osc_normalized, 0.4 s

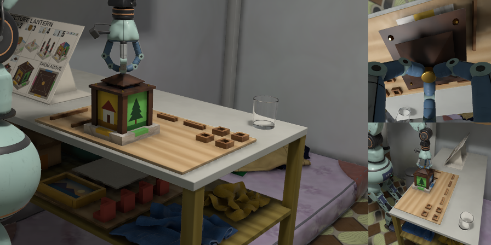R 413 13 970, -1 -1 -100, 69 72 -2, 15, tips 0 -17 132, 13 7 132, -13 7 132. Base. Camera -636 -1018 1298, 76 58 -30, 62 -78 4

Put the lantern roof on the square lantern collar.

[0.002, 0.001, -0.050, 0.000, 0.000, 0.000, 0.99, 0.000, 0.000, 0.000, 0.000, 0.000, 0.000, 0.000, 0.000, 0.000, 0.000, 0.000, 0.000]
